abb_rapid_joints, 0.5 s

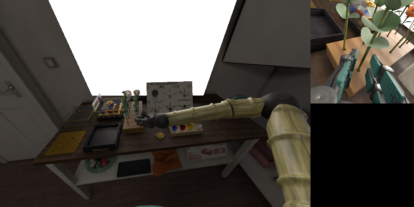R joints 101 25 69 120 28 32 -106, 667 212 882, 45 74 -51, 87 -49 5, 26. Torso joints 527. Base. Camera 138 14 1396, 82 13 -55, 16 -99 0
MoveAbsJ [101.2,25.3,68.9,119.9,27.9,32.4,-105.7], vmax, fine, tool0;
g_MoveTo 26.1;
Set_torso [527.5];
Set_base [0.0,0.0,0.0];

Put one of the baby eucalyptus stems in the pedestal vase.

MoveAbsJ [99.8,23.0,68.9,117.1,26.6,32.3,-105.1], vmax, fine, tool0;
